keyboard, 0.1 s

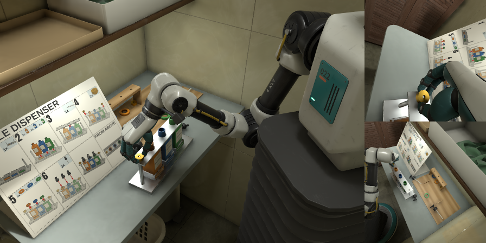R -126 669 658, 0 100 0, -87 0 -50, 15, tips 11 32 123, 25 61 124, 6 63 124, -10 43 55, -22 42 50. Base. Camera 808, 0 63 77, 100 0 0

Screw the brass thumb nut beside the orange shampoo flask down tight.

> f1 s1 e2 x15
